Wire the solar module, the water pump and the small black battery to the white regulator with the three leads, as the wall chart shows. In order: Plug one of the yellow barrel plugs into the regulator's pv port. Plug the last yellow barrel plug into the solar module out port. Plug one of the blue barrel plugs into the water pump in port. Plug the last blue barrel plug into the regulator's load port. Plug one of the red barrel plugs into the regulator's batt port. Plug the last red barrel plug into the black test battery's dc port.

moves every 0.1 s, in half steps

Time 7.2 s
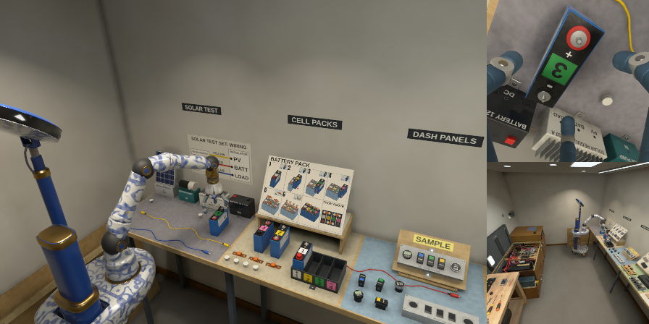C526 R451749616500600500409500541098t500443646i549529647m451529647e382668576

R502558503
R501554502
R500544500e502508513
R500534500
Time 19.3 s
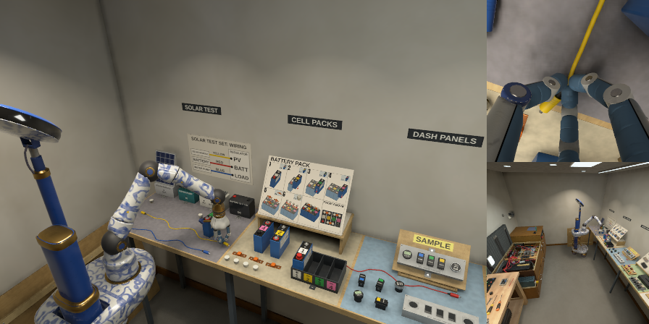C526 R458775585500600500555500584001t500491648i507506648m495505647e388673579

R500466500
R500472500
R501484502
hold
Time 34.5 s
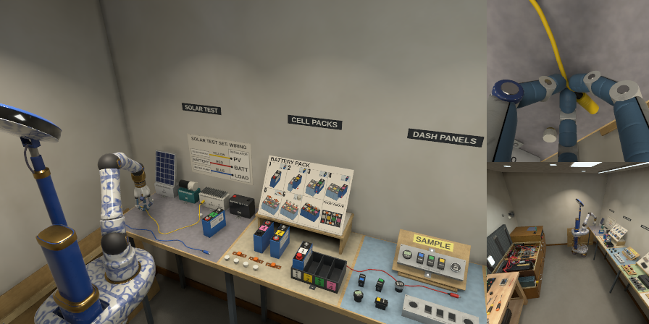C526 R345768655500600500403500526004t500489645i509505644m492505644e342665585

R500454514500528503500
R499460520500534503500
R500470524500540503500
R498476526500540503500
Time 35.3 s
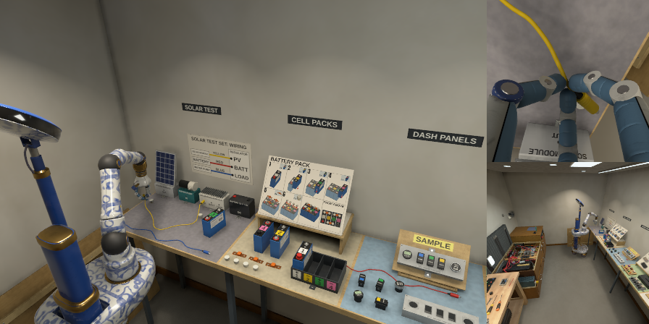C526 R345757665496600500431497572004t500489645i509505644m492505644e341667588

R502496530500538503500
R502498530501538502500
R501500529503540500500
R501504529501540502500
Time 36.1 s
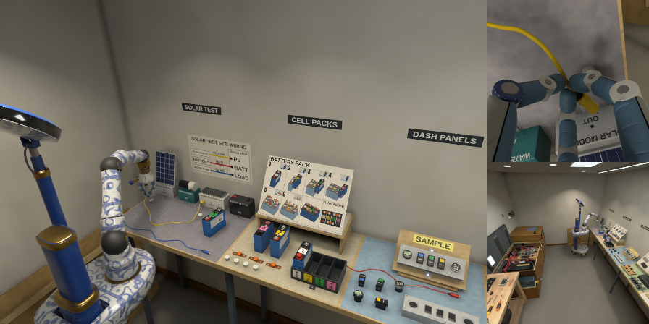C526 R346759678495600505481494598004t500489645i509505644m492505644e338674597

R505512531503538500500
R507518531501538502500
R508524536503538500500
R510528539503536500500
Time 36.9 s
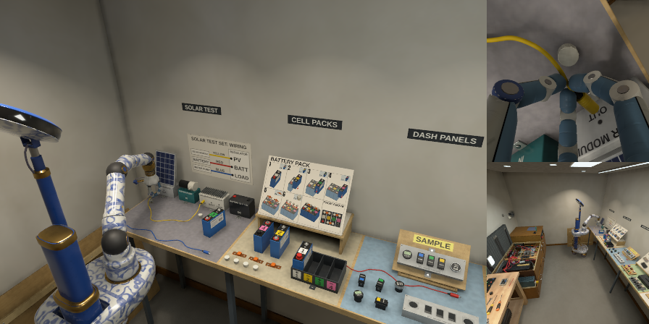C526 R349769691496600508515493599004t500489645i509505644m492505644e338687608

R502504503
hold
hold
hold
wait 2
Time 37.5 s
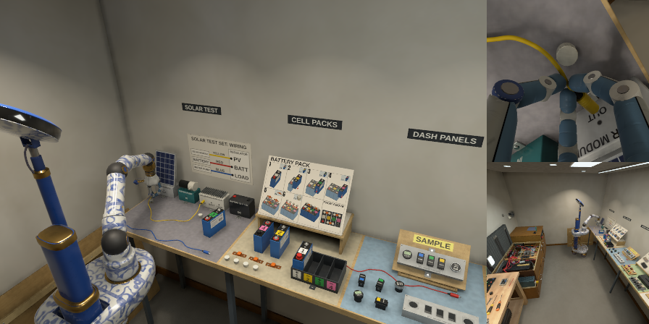C526 R349769691496600508515492599004t500489645i509505644m492505644e338687608

R508498504500500497500
R516496508501500494500
R517498510500498493500
R514502510501498494500
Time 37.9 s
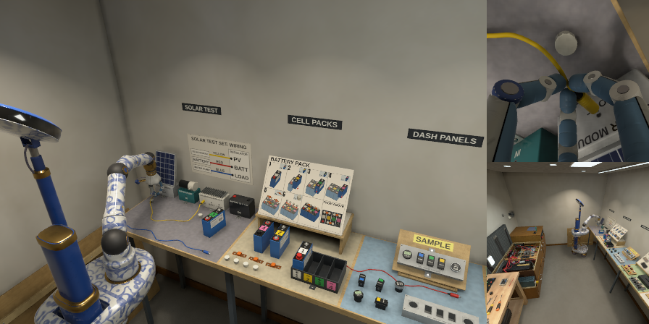C526 R352769693500600509514492599004t500489645i509505644m492505644e338688609

R509504509
R506506505
R505504504
R505504504
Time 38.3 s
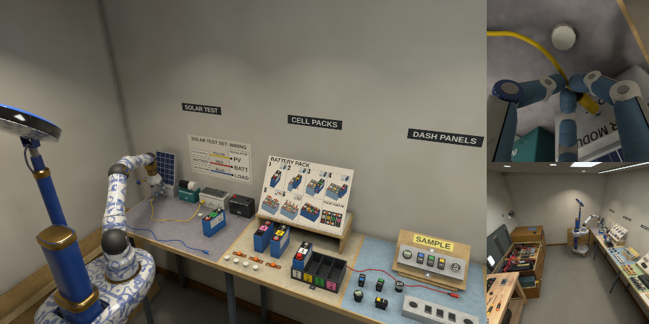C526 R354770694500600509514491599004t500489645i509505644m492505644e339690610

R505504504
R505504504
R505502507
R505502507
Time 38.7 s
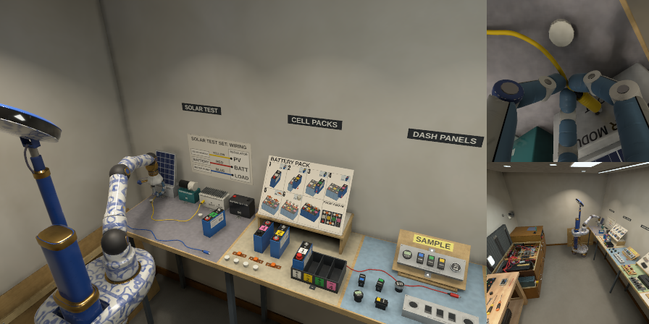C526 R354771695500600509514491599004t500489645i509504644m492505644e340691611

R503500505i493497497
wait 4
Rm506498497
hold
Rt500506497
hold
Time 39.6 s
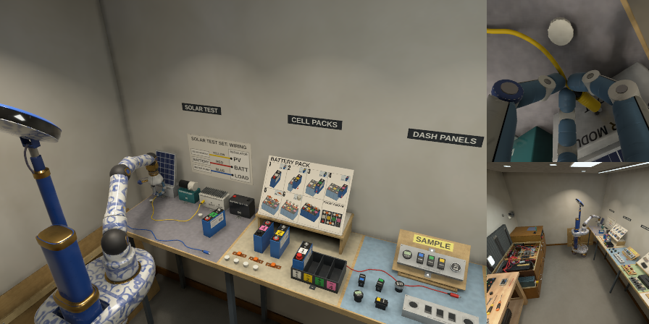C526 R355771695500600509514491599004t500488645i509503644m492504644e340692612

R499498498501502502500
R490498485501508509500
R478494476499512516500
R470490485499514520500m506497497
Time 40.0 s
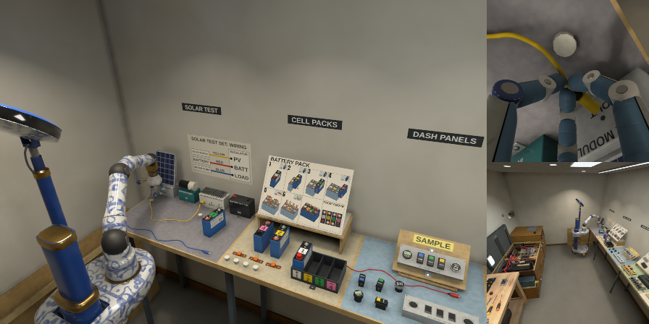C526 R351770692493599509520493598004t500489645i509504644m492504644e340689610

R470488499500514517500
R482494503500508510500
R494496502
R500498500501500502500
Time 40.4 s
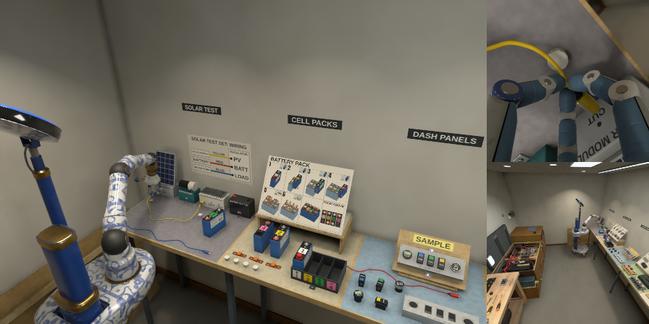C526 R348769693487599510525494597004t500489645i509504644m492504644e341688609

hold
hold
R513498501501496502500
R524498503502492503500
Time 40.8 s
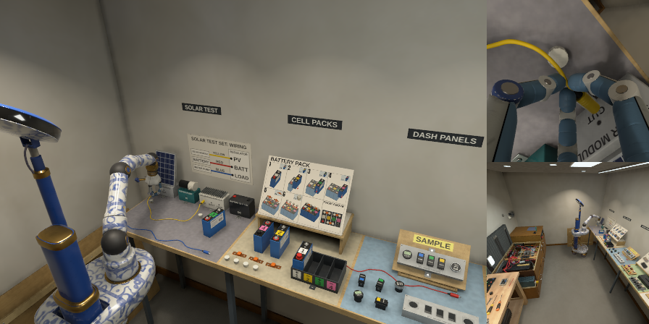C526 R350769693486599510524493597004t500489645i509504644m492504644e342687609

R528500505502492506500
R519502506502494506500
R513504505
R511504505500498500500
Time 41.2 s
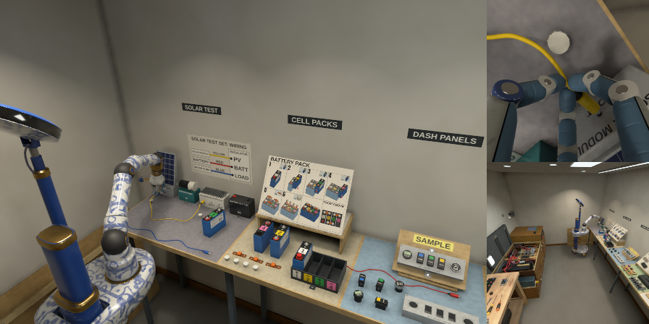C526 R353769694483598511520493598004t500489645i509504644m492504644e346689610

R506504505
R503504505
R504504502
R505504504
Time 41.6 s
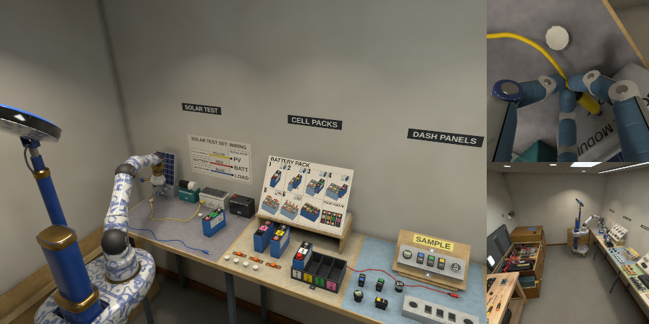C526 R354770695483598510520493598004t500489645i509504644m492504644e347690611

R506504505
R505502507
R503500505
hold
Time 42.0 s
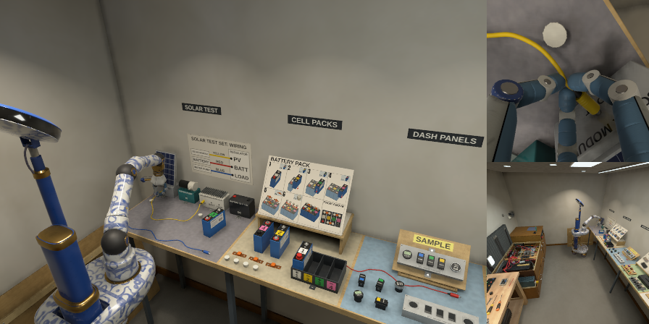C526 R355771696483598510520493598004t500488645i509503644m492504644e347692612

hold
R503496508
R504496512502500499500
R508496514
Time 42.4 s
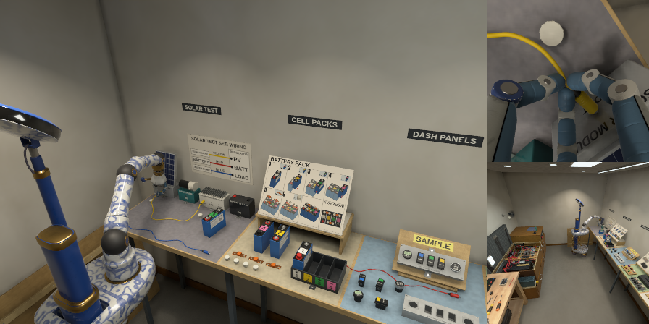C526 R355770697483598510519493598004t500488645i510502644m493502643e348693613

R508498514
R508500511
Rt500507497
hold
hold
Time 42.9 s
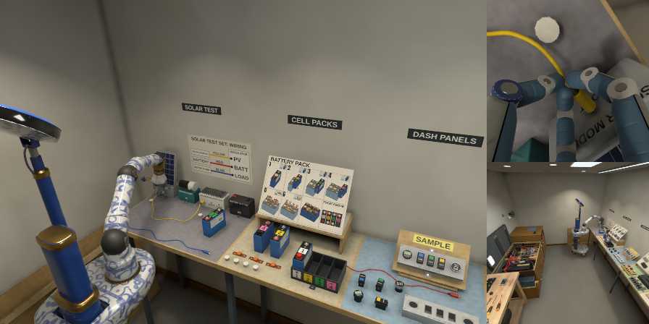C526 R355771698483598510519493598003t500488645i511500644m494500642e348694613

R509498509
R514498512504502499500i490501497
R516500516
R512498516
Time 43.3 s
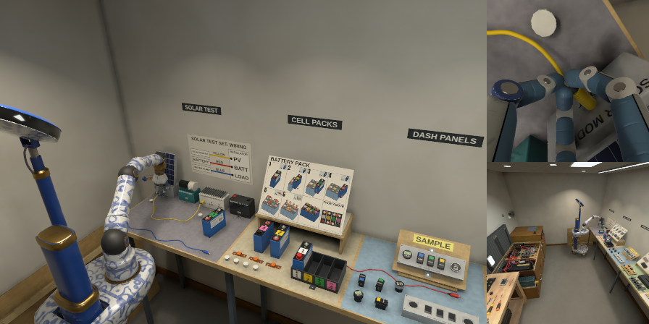C526 R357770699484598512520492598004t500487646i511498644m495498642e349695614

R509500513m504502499
Rt500509496i489502496
hold
R507500510500498500500
hold
Rt500509496
hold
R503500505m504503499
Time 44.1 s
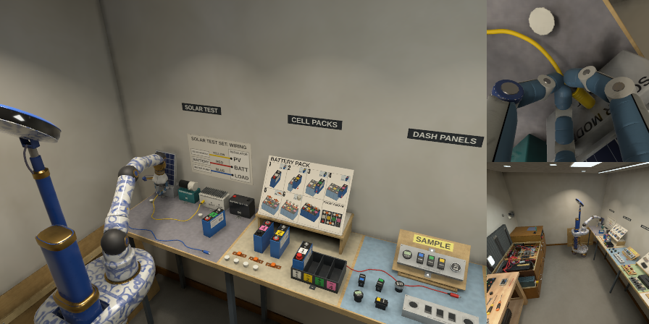C526 R357770699484598512521491597004t500487646i511498644m495497642e349695614

R503500500
R499500496498498501500
R498500494
R499500496
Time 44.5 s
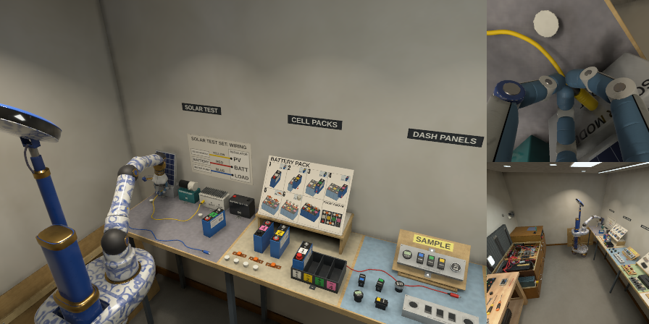C526 R357770698484598512520492598002t500489646i511500645m495500642e349693613

hold
hold
R499500498
R498500497
Rt500507497
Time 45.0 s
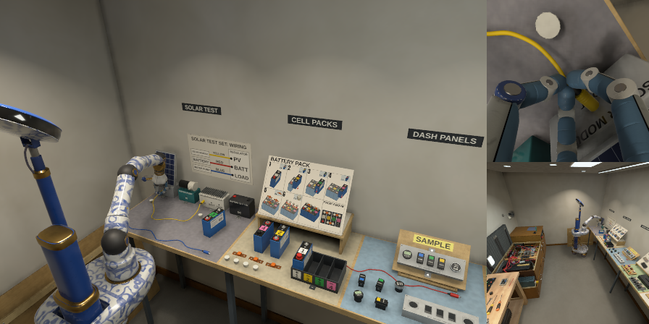C526 R356770697484598512520492598001t500490645i511501645m495501643e349693613

hold
hold
Rm505499498
Ri489498496
R499500498
hold
R499500498i488498495
Rt500507497
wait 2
R500500497m506497497
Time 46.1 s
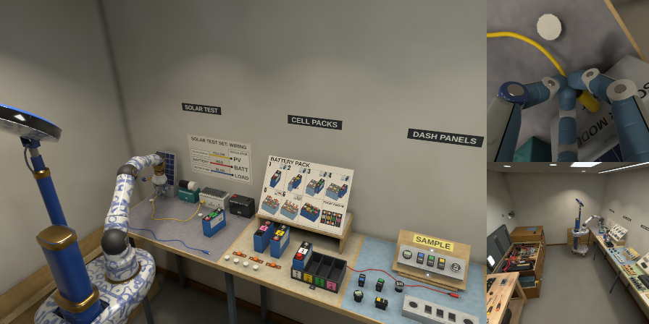C526 R356770697484598511520492598001t500491646i511502645m495502643e348693613

R499500496498500501500
hold
hold
hold
Rt500503498i491499497m503498499
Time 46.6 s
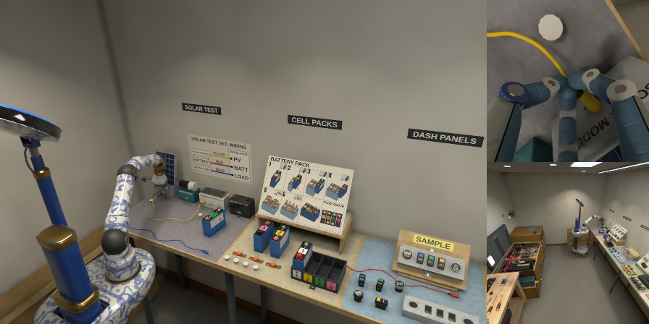C526 R356770697483598511520493598001t500492646i511503646m495503644e349693613

Rt500497499i498502499m496502501
Rt500493501i502505501m492504503
Rt500493501i503505501m492505503
Rt500493502m493504503
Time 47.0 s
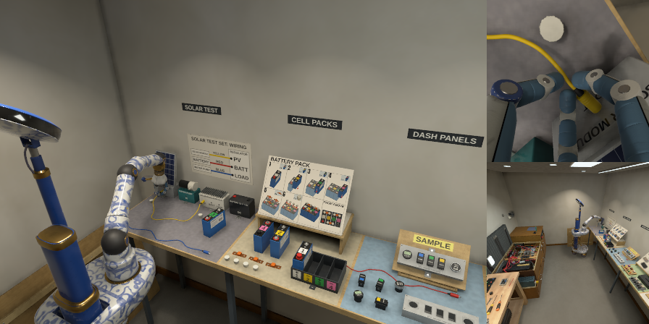C526 R356770697483598511520493598012t500486646i513507647m488507646e348692613

Rm497502501
Rt500499500
Rt500501500
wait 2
R497500500502492496500
R494500499504484492500i500499500
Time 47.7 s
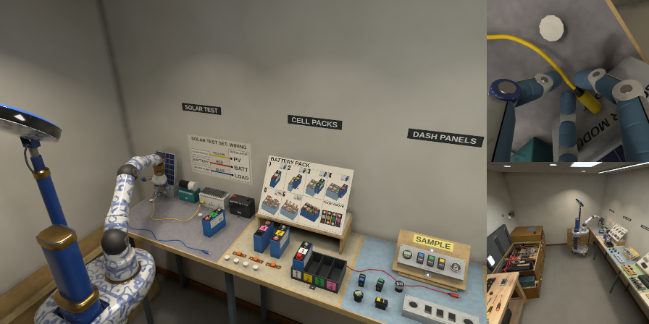C526 R356771697484598511518492598016t500484647i514508647m486508647e348692612

R494500499505480489500
R497500500503482490500e483498497
Rm501500500
R499500498502496499500
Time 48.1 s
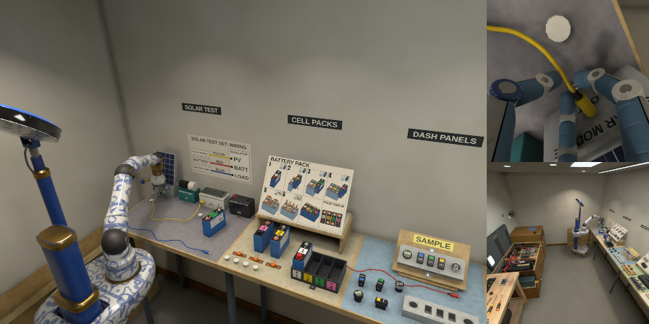C526 R355771697488599512506489599015t500485647i514507647m486508647e345692612

hold
R500500500500500500500m501500499
hold
hold
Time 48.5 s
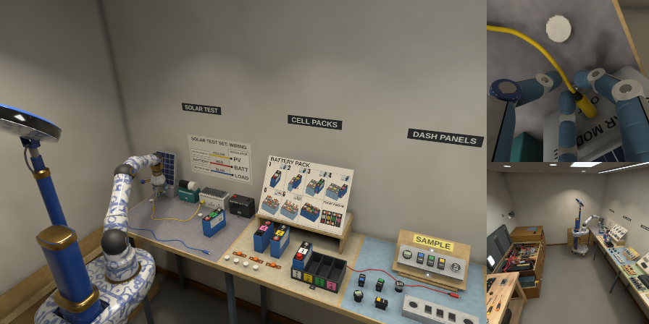C526 R355771697488599512506489599015t500485647i514507647m486507646e345691612

Rt500503500i497499500m503499500
Rt500505500i495498500m504498501
Rt500505500i495498500
Rt500506500i495497500m505498500
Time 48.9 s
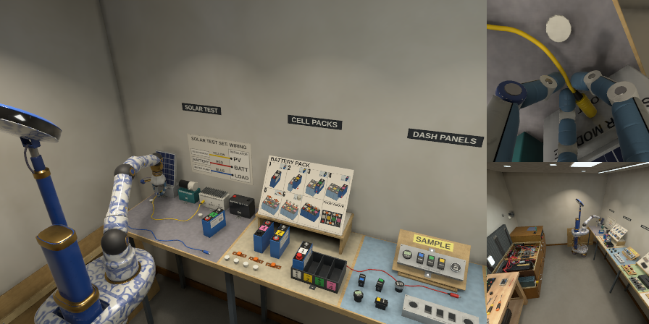C526 R355771696488599512506489599008t500488647i510506647m489506647e345691612

Rt500506499i495497499m506497499
Rt500507499i494496499m506497499
Rt500503499i493496499m507497499
Ri498498499m507497499
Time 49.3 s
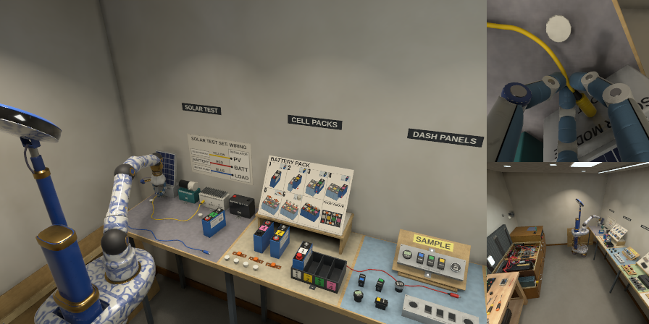C526 R355771696488599512506489599005t500489649i509505649m491504649e345691612

R500500500t500507497i494496497m506497497
Rt500511495i489494493m511495493
Rt500514493i485491491m514493490
Ri485491491m515492491
Rt500513494
Rt500512494
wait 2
R501498502
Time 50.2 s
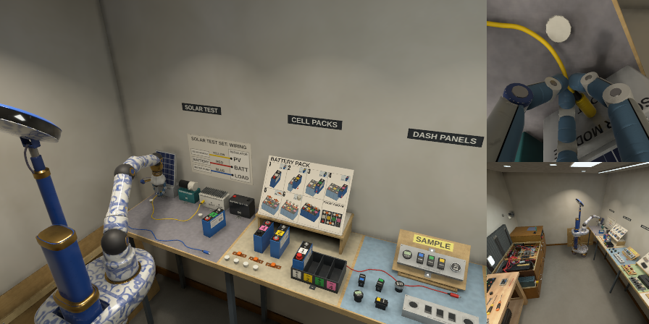C526 R355771697488599512506489599001t500492648i508505648m491504648e345691612

R502496503
R505496507
R505498511
hold
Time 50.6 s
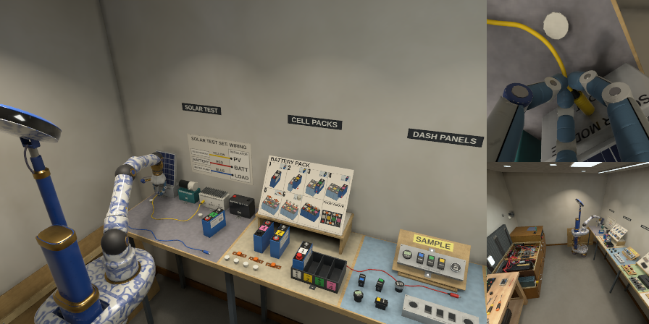C526 R355770698488599511506489599000t500492648i509502648m493501647e346693613

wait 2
R503500505
R505500507
R505500511
R506500513
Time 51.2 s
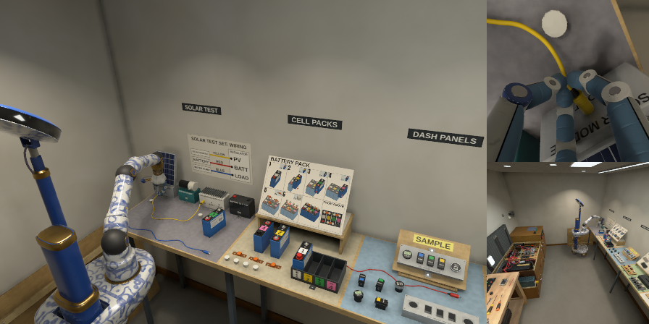C526 R356770698488599511506489599001t500491648i510501648m493499647e346694613

R506500513
hold
hold
R503498505
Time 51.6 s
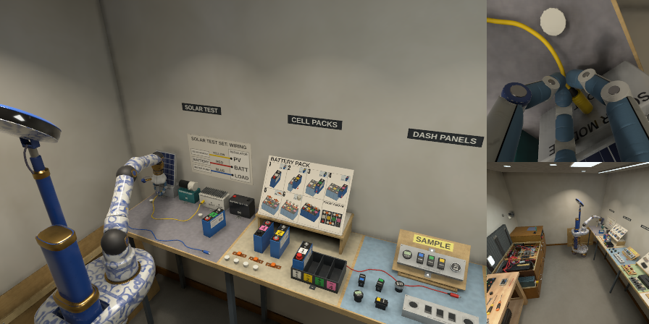C526 R356771698488599511506490599002t500490648i510500648m494498646e347694614

R501498502
R499498498
R497498495
hold
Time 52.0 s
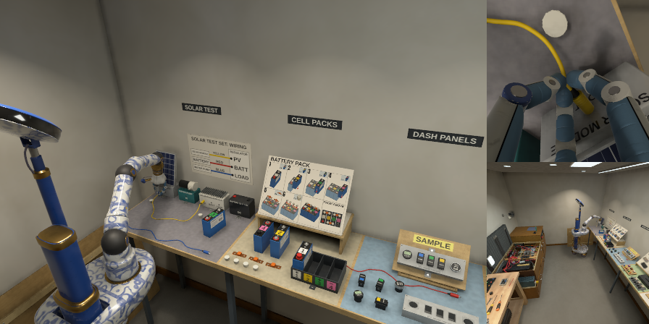C526 R356770698488599512506489599001t500491648i510501648m493500647e346692613

hold
Rt500510495i487496494m510498495
Rt500507497i490498496m507500497
R500500500
R499500498
R498500497
hold
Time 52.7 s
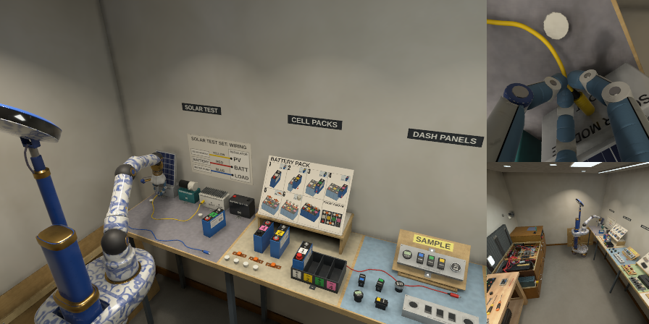C526 R355770697488599512506489599001t500492648i510502648m493501647e346692612

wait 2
Rt500506497i491498496m506499497
Rt500500498i496501497m501502498
Rt500495498i502504498m496505499
Rt500493499i503505499m494506500
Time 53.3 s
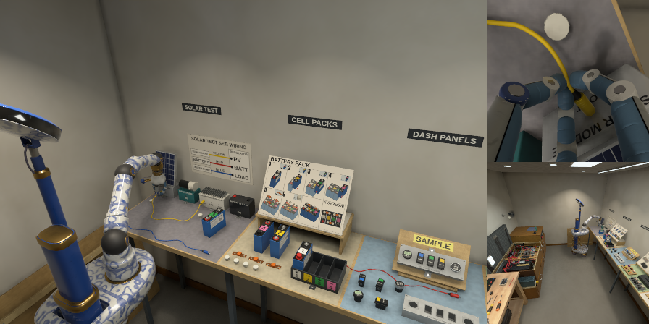C526 R355771697488599512506489599005t500490646i511505647m491503646e346692612

Rt500492500i503504499m494506500
Rt500494500m495506500
Rt500497500i501501500
Rt500501500m498505501
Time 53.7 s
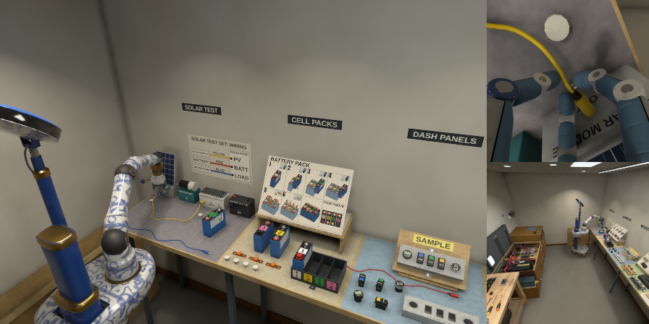C526 R355770697488599512506489599017t500483646i513508646m485507646e346692612

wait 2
Rm500503501
hold
Rm502503500
R497488492
R492466479500498500500m503502500
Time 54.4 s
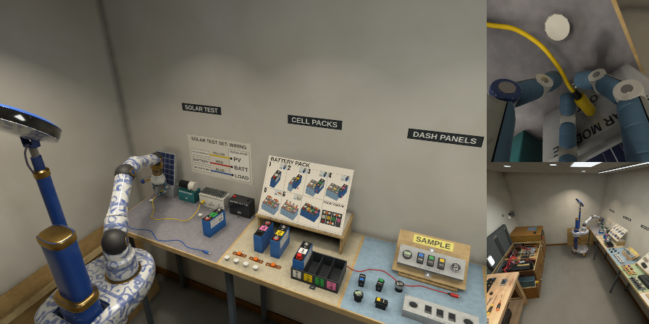C526 R355770696488599512506489599017t500485646i513508646m484509647e346691611

R485452464499490498500
R480454451499476498500m502499500
R476466446498466497500m500497499
R481474445498462497500
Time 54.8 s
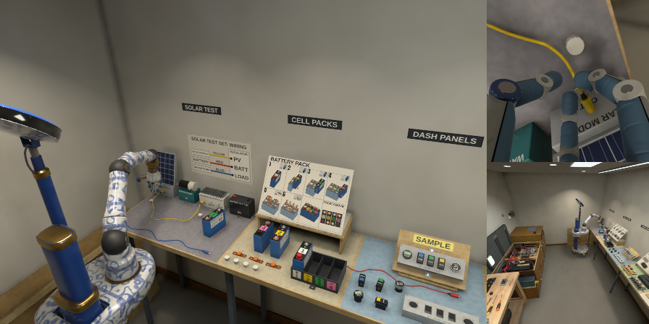C526 R351761687488599510491489599015t500485646i513508646m487510647e344681604

R481482449496462498500m500498500
R481486452496462498500
R482490454497462495500
R481492455497462495500
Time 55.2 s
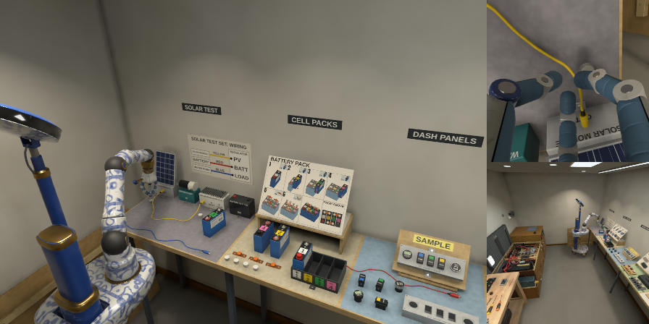C526 R348758677488599505464491593015t500485646i513508646m487508647e343674597

R484494457498462497500
R486494459498462497500
R484496457498462497500
R483498458498462497500
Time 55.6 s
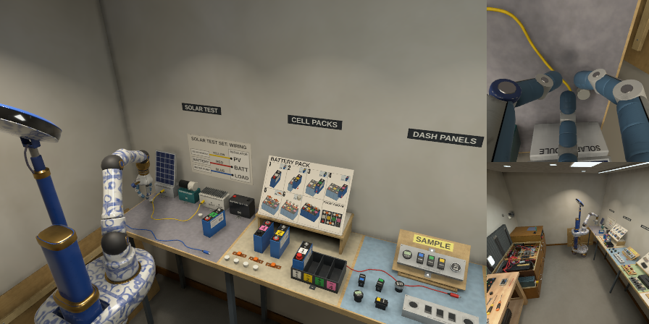C526 R344757668490600501440493580015t500485646i513508646m487508647e343669591

R483498458499462496500e490482473
R483500458499462496500
R483500458499462496500
R483502458499462496500
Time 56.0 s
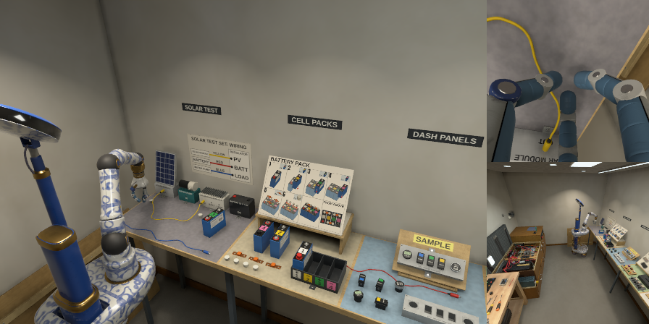C526 R341757659493600499420495560015t500485646i513508646m487508647e341665584

R483502458500462497500
R482504457500462497500
R483506455500462497500
R482508454500462497500
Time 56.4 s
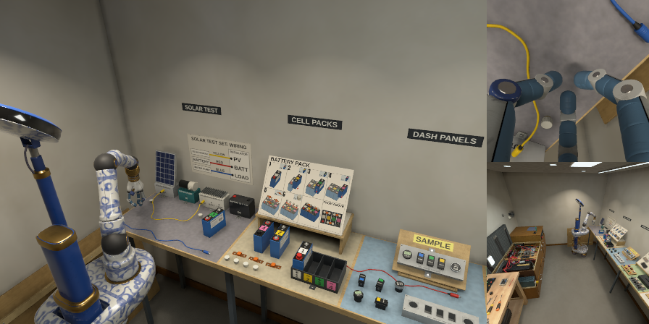C526 R337758650496600499407497536015t500485646i513508646m487508647e342661578

R480510451500462497500
R477512450502462496500
R475518447502464496500
R471526442500466497500
